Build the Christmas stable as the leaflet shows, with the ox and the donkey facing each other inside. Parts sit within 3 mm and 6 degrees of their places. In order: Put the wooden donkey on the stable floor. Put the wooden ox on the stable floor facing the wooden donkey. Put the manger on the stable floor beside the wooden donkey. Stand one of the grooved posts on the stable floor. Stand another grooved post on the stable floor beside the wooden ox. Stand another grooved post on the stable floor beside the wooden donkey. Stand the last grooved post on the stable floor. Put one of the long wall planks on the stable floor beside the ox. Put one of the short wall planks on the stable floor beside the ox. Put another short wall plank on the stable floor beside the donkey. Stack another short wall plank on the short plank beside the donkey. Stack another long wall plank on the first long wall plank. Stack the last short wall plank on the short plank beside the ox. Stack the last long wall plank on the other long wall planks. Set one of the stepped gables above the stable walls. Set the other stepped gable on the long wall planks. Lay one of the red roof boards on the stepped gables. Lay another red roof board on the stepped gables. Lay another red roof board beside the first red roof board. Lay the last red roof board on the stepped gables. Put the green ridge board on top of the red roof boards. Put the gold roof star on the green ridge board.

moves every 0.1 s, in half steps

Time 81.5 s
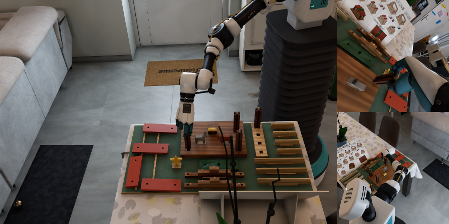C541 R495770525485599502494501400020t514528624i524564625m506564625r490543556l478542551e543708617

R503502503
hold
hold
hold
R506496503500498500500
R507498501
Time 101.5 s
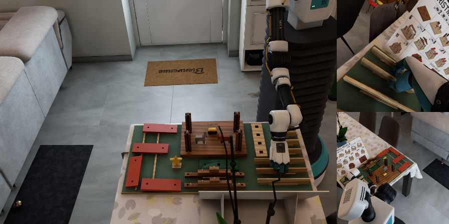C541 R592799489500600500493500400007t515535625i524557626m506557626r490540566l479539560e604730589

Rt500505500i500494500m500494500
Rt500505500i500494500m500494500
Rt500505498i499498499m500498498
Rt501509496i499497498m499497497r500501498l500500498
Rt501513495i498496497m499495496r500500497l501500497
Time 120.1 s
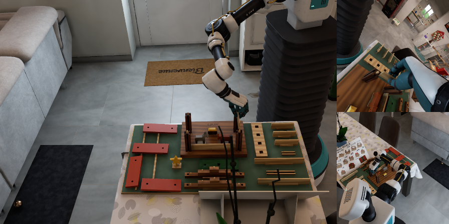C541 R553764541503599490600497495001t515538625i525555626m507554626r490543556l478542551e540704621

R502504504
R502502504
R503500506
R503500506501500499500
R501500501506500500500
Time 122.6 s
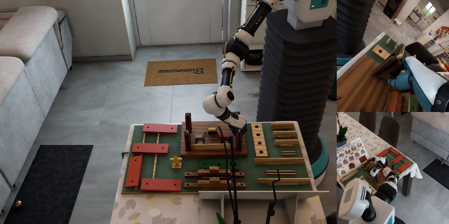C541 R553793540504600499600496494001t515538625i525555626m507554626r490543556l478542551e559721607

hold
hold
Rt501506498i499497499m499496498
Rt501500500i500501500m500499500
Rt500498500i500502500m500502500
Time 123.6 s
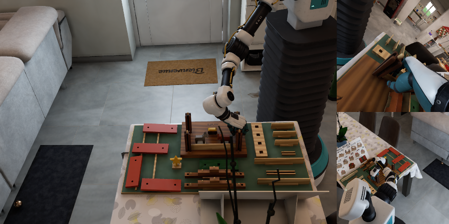C541 R553793541504600499600496494016t515531625i524561626m507562626r490540560l478540554e559722607

R501494501r500500503l501499504
Rr500500502l501499504
R501480501r500500502
R503458503r500500502l500500502
R506434503500504500500r500500502
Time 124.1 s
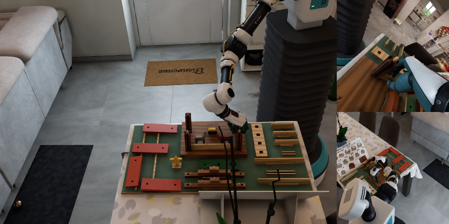C541 R553790540503600499600497494015t515532625i524562626m507562626r490540563l479539559e557721609

R511420502500508500500r500500502
R523424499500516500500r500500502
R537442495500526500500
R553466492500538500500
R565486488500548500500
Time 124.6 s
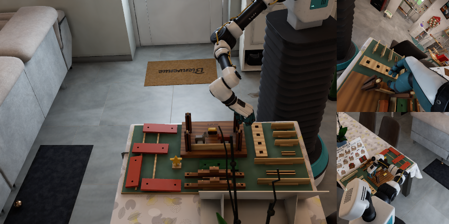C541 R561775539502600498596498472015t515532625i524562626m507562626r490540566l479539560e546714620

R572498487500554500500
R573502488500554500500
R573502488500554500500
R573504488500554500500
R574504486500554500500
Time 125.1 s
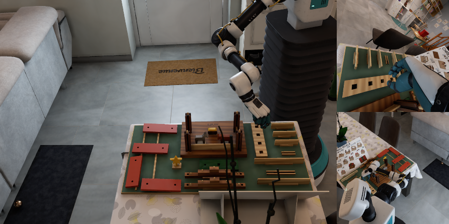C541 R579776536501600498573498432015t515532625i524562626m507562626r490540566l479539560e548720630

R574504486500554500500
R573502485501554501500
R573502485501556501500
R574502484501556501500t500497500i500503500m500503500
R573504485501556501500
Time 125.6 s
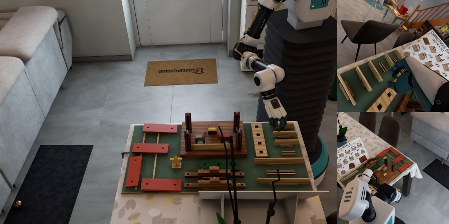C541 R597777532501600499534499406018t515531625i524563626m507563626r490540566l479539560e575742633

R572506487501554501500
R567514488501550501500
R556528492501542501500
R545546492501532501500
R531554496501522501500
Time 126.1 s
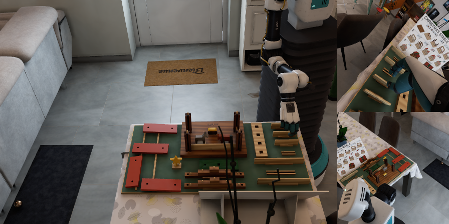C541 R610783530501600500499500400021t515529625i524564626m507565626r490540566l479539560e608750632

R515550498
R506534500499504501500
R501518501
R501504501
hold
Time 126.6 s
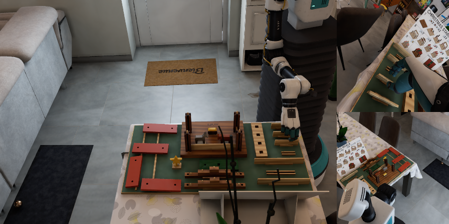C541 R612791529500600500494500400021t515529625i524564626m507565626r490540566l479539560e612750633

hold
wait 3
R501498499
hold
hold
hold
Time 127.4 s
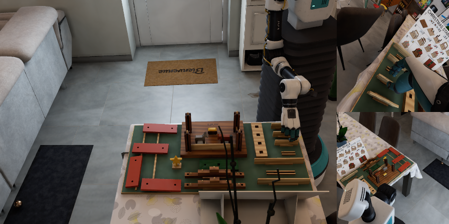C541 R612791529500600500494500400021t515529625i524564626m507565626r490540566l479539560e612750632

R503514500
R503530500503500500500
R504540501
R501536501
R501524501
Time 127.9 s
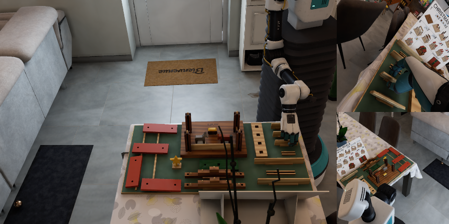C541 R612799529500600501494501400021t515529625i524564626m507565626r490540566l479539560e612750632

hold
hold
Rt500507500i500494500m500494500
hold
Rt500507499i500494499m500493499
Rt500506499i500493499m500493499
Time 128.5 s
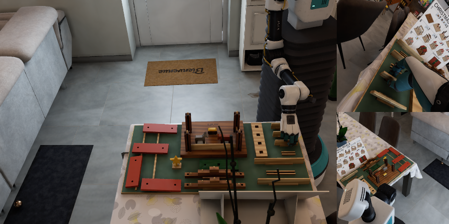C541 R612799529500600501494501400009t515535625i524559626m507559626r490540566l479539560e612750632

Rt500505500i500494500m500494500
Rm500495500
Rt500502499i500500499m499499499
Rt501507497i499499498m499498498r500500499l500500499
Rt502512495i499497498m499496497r500500497l501500497
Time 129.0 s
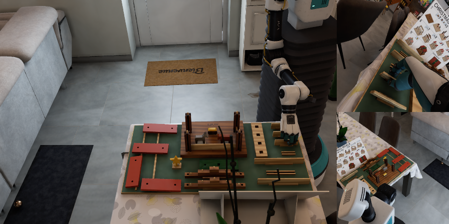C541 R612799529500600501494501400003t515537625i524556625m506555625r490540566l479539560e612750632

hold
Ri499494498m500494497r500500497
R501496501t501509497r500500497l501500497
R501492501
R501482501r500500497
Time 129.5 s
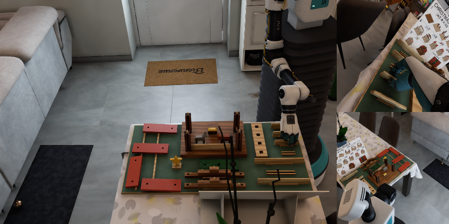C541 R612799529500600501494501400002t515539624i524555625m506555625r490540562l479539556e612750632

R501472501r500500497l500500498
R501468501
R501472501
R501482499r499501498l500501498
hold
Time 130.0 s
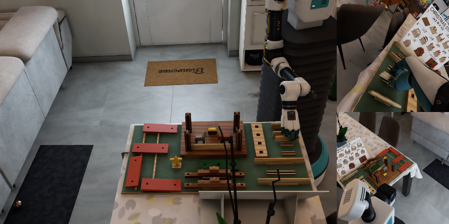C541 R612793529500600501494501400002t515539624i524555625m506555625r490540558l479539553e612750632

hold
hold
R499468501500498500500r500502499l500501499
R492436503500494500500
R471410506499482501500
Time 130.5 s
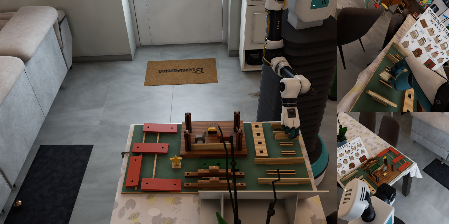C541 R612790529500600501494501400002t515539624i524555625m506555625r490542556l478541551e611750632

R451404509499468501500
R434414513499458504500
R427430515499452504500
R424448518500448503500
R424460518499448501500
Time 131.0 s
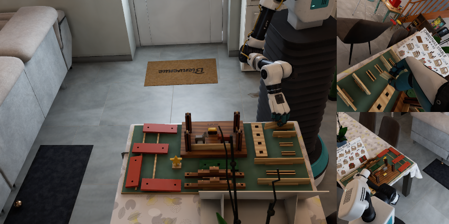C541 R597770531497600499526500403002t515539624i524555625m506555625r490542556l478541551e577743631

R424468518499448501500
R426472516497450500500
R427472515497452500500
R430474515497454500500
R433476512497456500500
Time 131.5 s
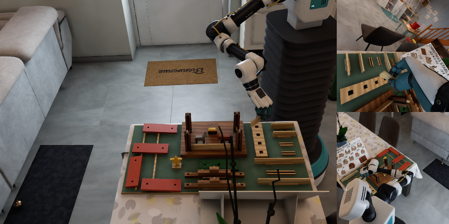C541 R576763536496600495567499426002t515539624i524555625m506555625r490542556l478541551e540708631

R437478510497460500500
R440478510497462500500
R441478511499464501500
R441478511499462501500
R441478511499460499500
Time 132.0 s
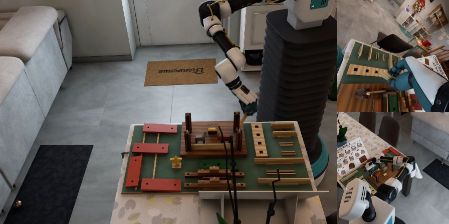C541 R562758538497600492587498450002t515539624i524555625m506555625r490542556l478541551e532683626

R447478511497464497500
R457482512499470499500
R472488510500480500500
hold
hold
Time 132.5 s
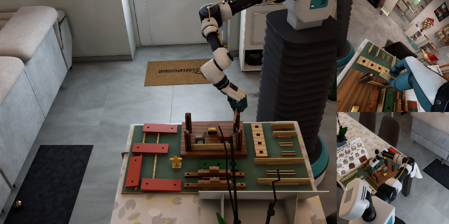C541 R551755540501600490596496474002t515539624i524555625m506555625r490542556l478541551e533686624

hold
hold
B499497500
B498492500
B496485501
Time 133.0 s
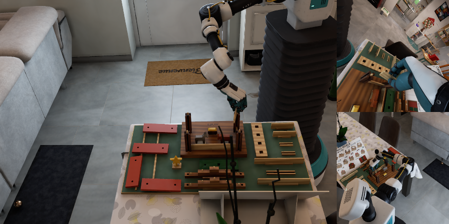C541 R550755540501600491596497474002t515539624i524555625m506555625r490542556l478541551e531687624

B493478501
B491472501
B490468502
B490466502
B489464502
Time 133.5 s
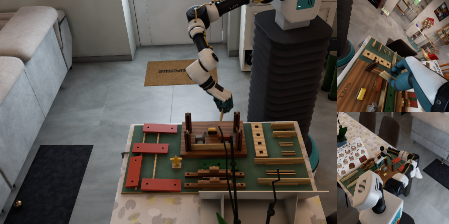C541 R536755541501600491596496474002t515539624i524555625m506555625r490542556l478541551e516687625

B489462502
B489462502
B489464502
B489466502
B491470502
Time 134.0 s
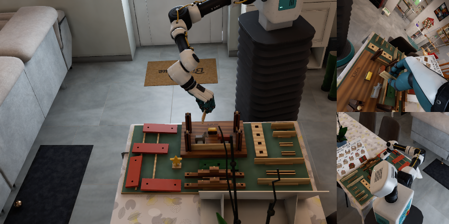C541 R515755543501600491597497475002t515539624i524555625m506555625r490542556l478541551e496686627

B493475501
B494480501
B496487501
B498493501
hold
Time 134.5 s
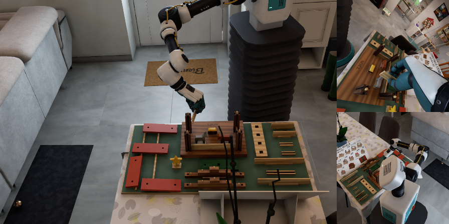C541 R506755543501600491597496475002t515539624i524555625m506555625r490542556l478541551e486686627

hold
hold
hold
hold
R480498504500490500500
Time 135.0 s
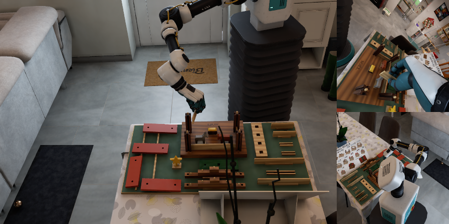C541 R507755543501600491597497475002t515539624i524555625m506555625r490542556l478541551e487687627

R464500507497478500500
R457510509497474500500
R459522509497476500500
R476532508500484500500
R489536506500490500500
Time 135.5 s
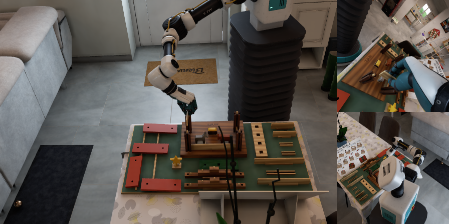C541 R497759545503599489600496493002t515539624i524555625m506555625r490542556l478541551e491698623

R497524503
R500510503t500509497r500501500l500501500
hold
hold
hold
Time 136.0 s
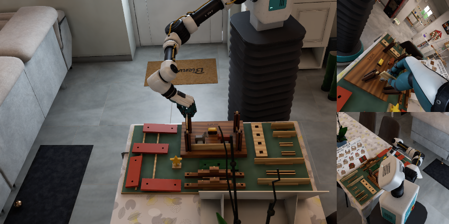C541 R496763545504599489600496495002t515539624i524555625m506555625r490543556l478542551e493701622

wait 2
R503496500500502500500
R504498501
R504500501500502500500
R503504503
R503506503
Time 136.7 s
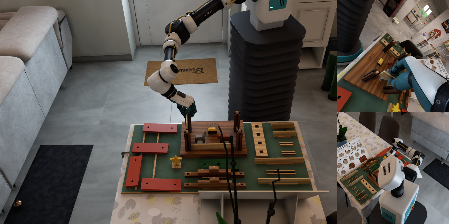C541 R497764545503599489600496493002t515539624i524555625m506555625r490543556l478542551e493702622

R503506503
R503504503
R503502506
R503500506
R502498504501500501500
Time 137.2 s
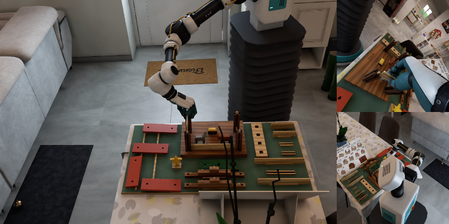C541 R497766545503599489600496493002t515539624i524555625m506555625r490543556l478542551e493702623

R501500501507500501500
R501502499511500499500
R503502497513500498500
R503502497511500499500
R504508498507500501500
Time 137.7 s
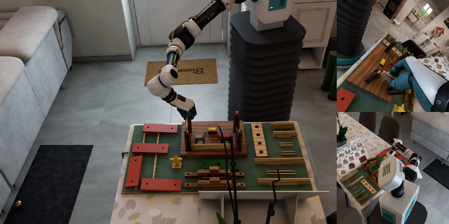C541 R497767545504600497600496493002t515539624i524555625m506555625r490543556l478542551e498707617

R504512498
hold
hold
hold
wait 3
R502496504
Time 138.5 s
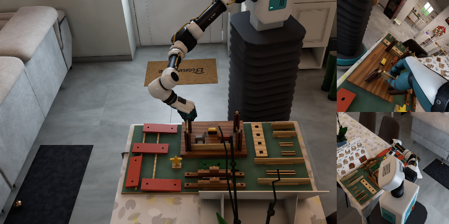C541 R497769544504600499600496493002t515539624i524555625m506555625r490543556l478542551e500709616

hold
hold
hold
R501516501
R501540501
R504558501
